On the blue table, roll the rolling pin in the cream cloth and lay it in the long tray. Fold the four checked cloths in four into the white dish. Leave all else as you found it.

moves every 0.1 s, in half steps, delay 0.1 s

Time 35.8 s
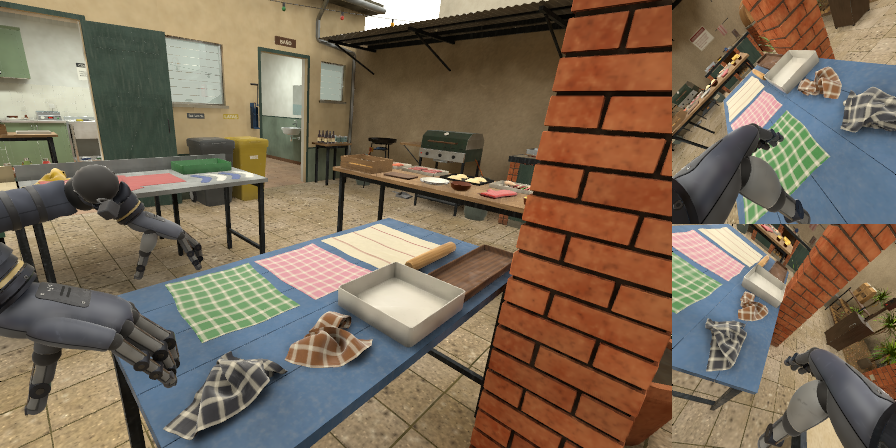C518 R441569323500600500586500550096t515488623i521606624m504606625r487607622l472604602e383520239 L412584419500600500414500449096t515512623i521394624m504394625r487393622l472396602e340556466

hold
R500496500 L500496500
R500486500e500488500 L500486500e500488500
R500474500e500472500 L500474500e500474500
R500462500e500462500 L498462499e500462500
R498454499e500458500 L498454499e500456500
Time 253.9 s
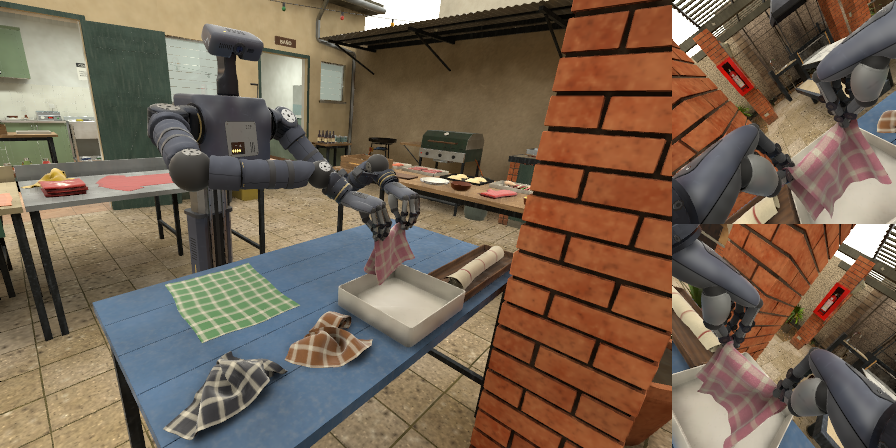C518 R530573462535594493587465464000t512547622i521545624m504556627r489545619l473549609e419533443 L551574485514594468445534576000t514461624i521450626m506449625r488453622l473451610e502571585

hold
hold
hold
hold
hold
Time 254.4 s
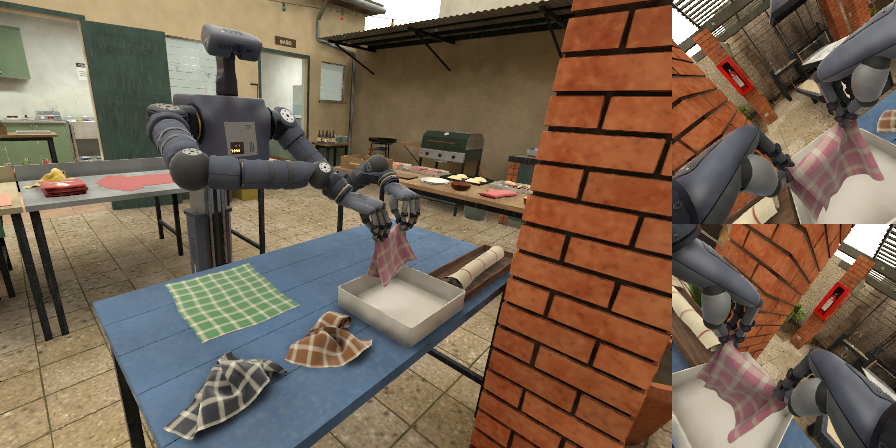C518 R532575461534594493587466464000t512547622i521545624m504556627r489545619l473549609e419533443 L553575484514594468445534576000t514461624i521450626m506449625r488453622l473451610e502571584

R502502501
hold
hold
hold
hold
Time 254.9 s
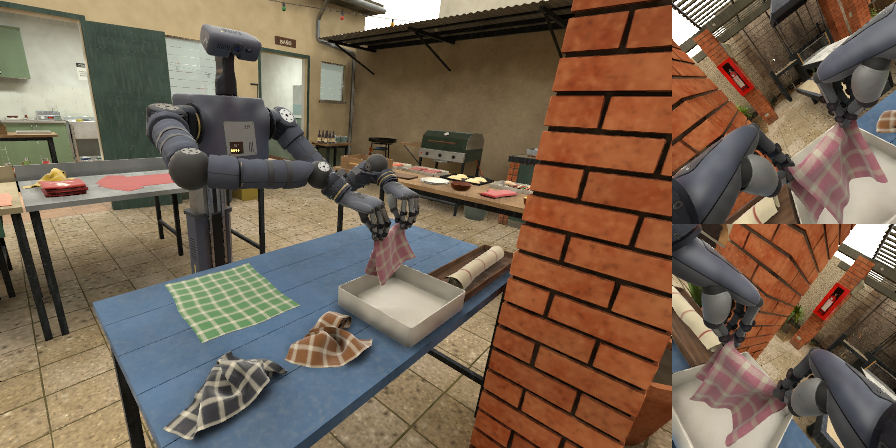C518 R532575462534594493587466464000t512547622i521545624m504556627r489545619l473549609e419533443 L553575484514594468445534576000t514461624i521450626m506449625r488453622l473451610e502571584

hold
hold
hold
hold
hold
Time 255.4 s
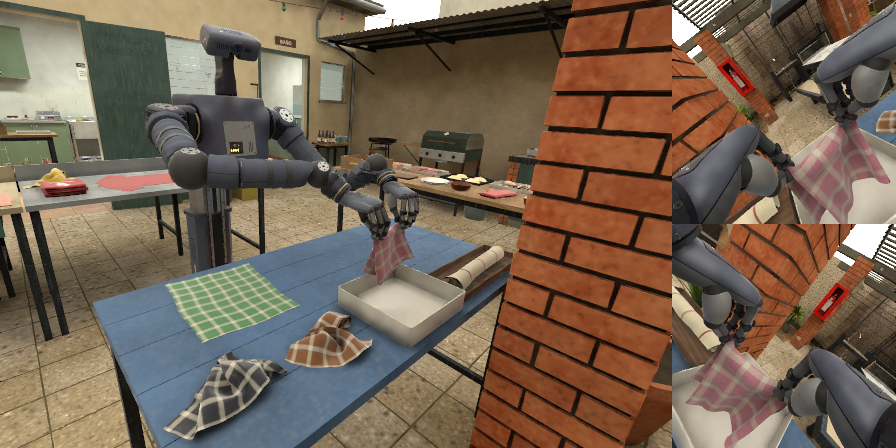C518 R532575462534594493587466464000t512547622i521545624m504556627r489545619l473549609e419533443 L553574484514594468445534576000t514461624i521450626m506449625r488453622l473451610e502571584

hold
hold
hold
hold
hold
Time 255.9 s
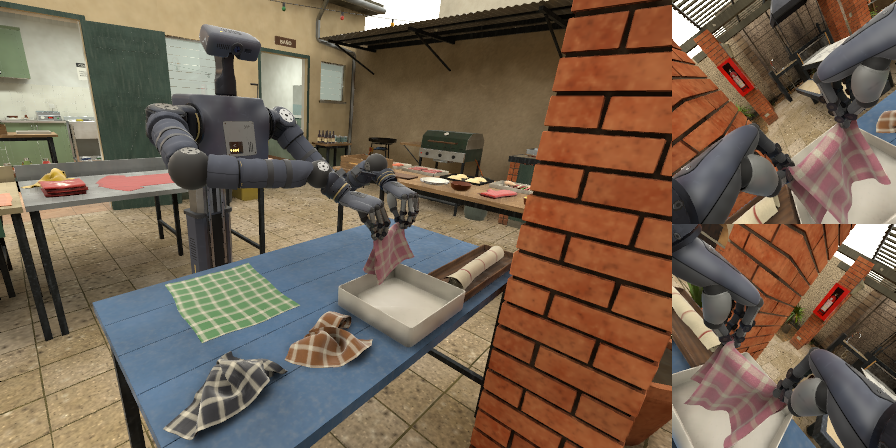C518 R532575462534594493587466464000t512547622i521545624m504556627r489545619l473549609e419533443 L553574484514594468445534576000t514461624i521450626m506449625r488453622l473451610e502571584

hold
hold
hold
hold
hold
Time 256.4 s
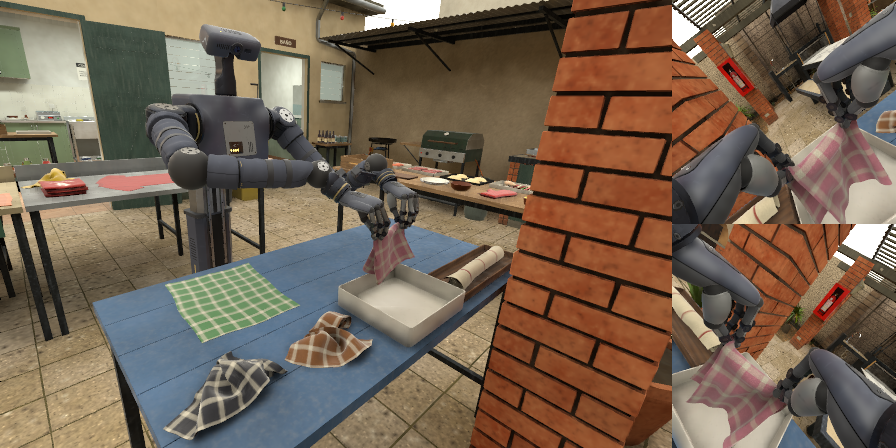C518 R532575462534594493587466464000t512547622i521545624m504556627r489545619l473549609e419533443 L553574484514594468445534576000t514461624i521450626m506449625r488453622l473451610e502571584

hold
hold
hold
hold
hold
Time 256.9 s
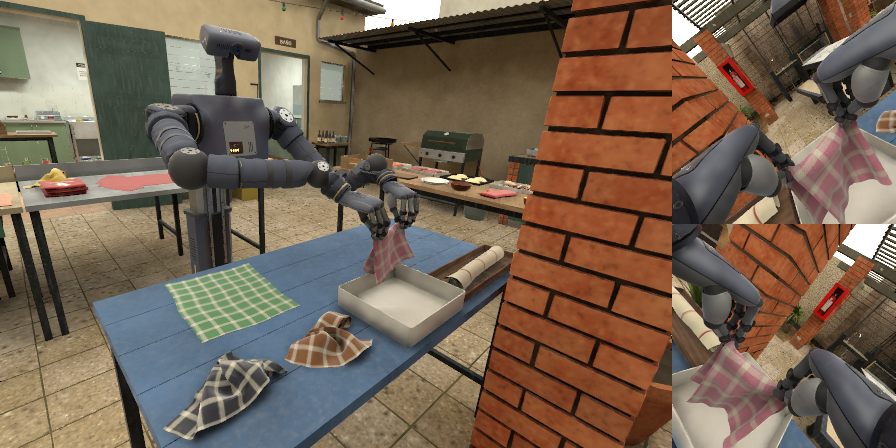C518 R532575462534594493587466464000t512547622i521545624m504556627r489545619l473549609e419533443 L553574484514594468445534576000t514461624i521450626m506449625r488453622l473451610e502571584

hold
hold
hold
hold
hold
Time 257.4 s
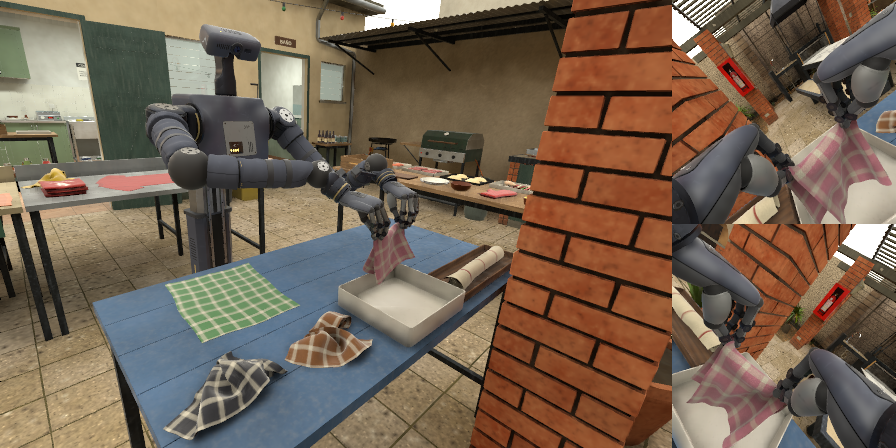C518 R532575462534594493587466464000t512547622i521545624m504556627r489545619l473549609e419533443 L553574484514594468445534576000t514461624i521450626m506449625r488453622l473451610e502571584

hold
hold
hold
hold
hold
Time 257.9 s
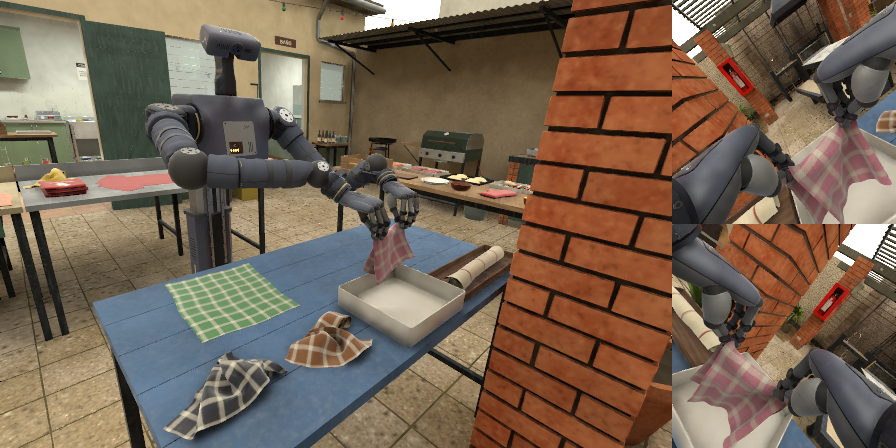C518 R532575462534594493587466464000t512547622i521545624m504556627r489545619l473549609e419533443 L553574484514594468445534576000t514461624i521450626m506449625r488453622l473451610e502571584

hold
hold
hold
hold
hold
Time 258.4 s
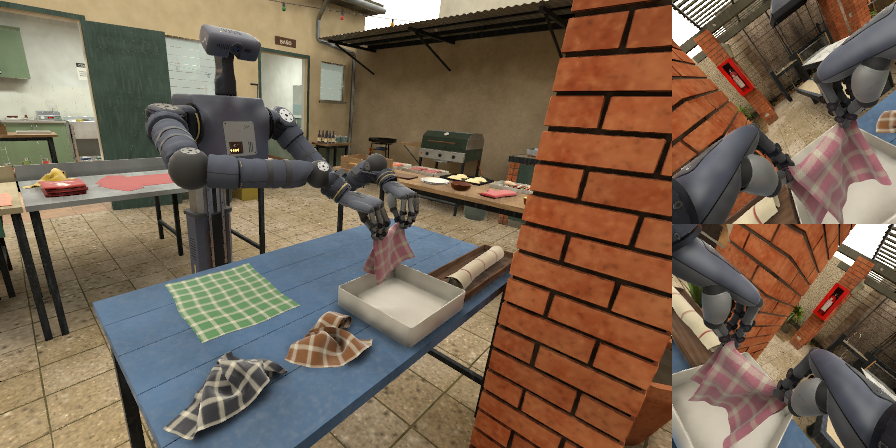C518 R532575462534594493587466464000t512547622i521545624m504556627r489545619l473549609e419533443 L552574484514594468445534576000t514461624i521450626m506449625r488453622l473451610e502571584

hold
hold
hold
hold
hold
